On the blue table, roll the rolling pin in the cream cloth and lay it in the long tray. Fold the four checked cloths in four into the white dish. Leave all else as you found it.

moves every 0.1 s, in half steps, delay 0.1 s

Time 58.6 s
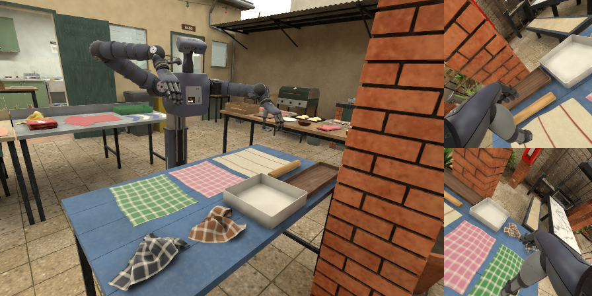C518 R447529505500600500566500425096t515488623i521606624m504606625r487607622l472604602e352480545 L573569549503600497432504574077t515499624i521408626m504407625r488406622l472406607e572530648

L551552493
L549554492498498499500
L543556492498498499500
L541556491497500497500
L540558489
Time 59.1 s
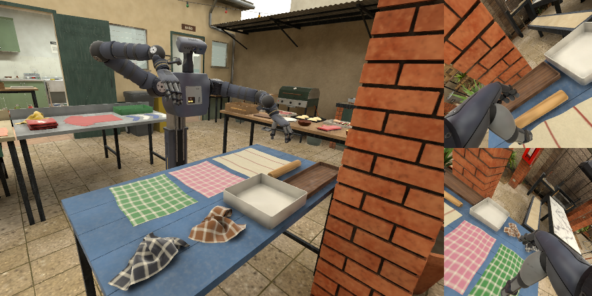C518 R447529505500600500567500425096t515488623i521606624m504606625r487607622l472604602e352480545 L586584547505600495432506573077t515499624i521408626m504407625r488406622l472406607e571537648

L537560490e495520487
L534564491e494520484
L533566490e491524485
L524558490
L518546493
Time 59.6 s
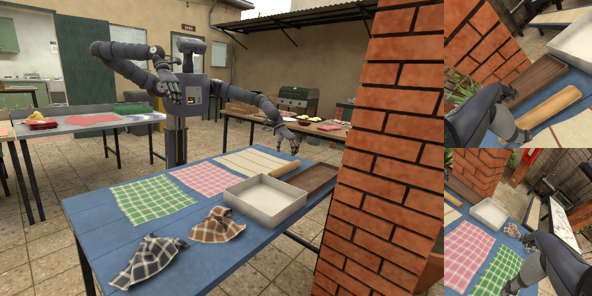C518 R447529505500600500567500425096t515488623i521606624m504606625r487607622l472604602e352480545 L595601544505600495432507573077t515499624i521408626m504407625r488406622l472406607e569543644

L511530494
L507518499
L504508500
hold
hold
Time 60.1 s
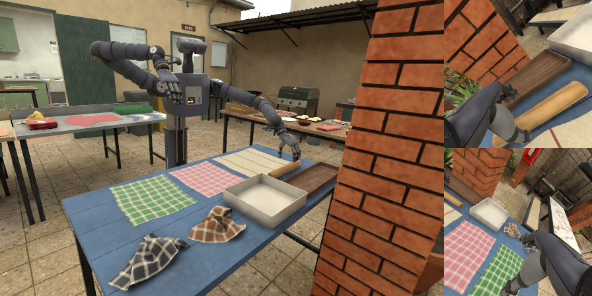C518 R447529505500600500567500425096t515488623i521606624m504606625r487607622l472604602e352480545 L597606543505600495432507573077t515499624i521408626m504407625r488406622l472406607e568546642

hold
L500502500
L500506500
L498514499
L500522500501498503500
L500530500
L500534500502500501500
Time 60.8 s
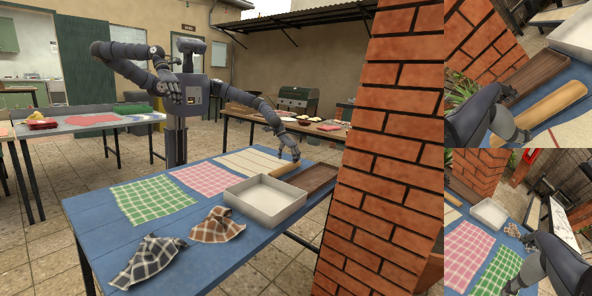C518 R447529505500600500567500425096t515488623i521606624m504606625r487607622l472604602e352480545 L597610543504600495432506573077t515499624i521408626m504407625r488406622l472406607e567548641

L500538500502500501500
L501538498501500503500
L501532498
L500522500
L499516502502500501500
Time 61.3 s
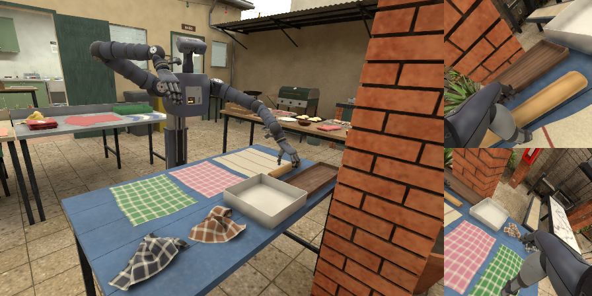C518 R447529505500600500567500425096t515488623i521606624m504606625r487607622l472604602e352480545 L597620542503600497432504573077t515499624i521408626m504407625r488406622l472406607e564552639

L500510500
hold
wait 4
L502498501
hold
hold
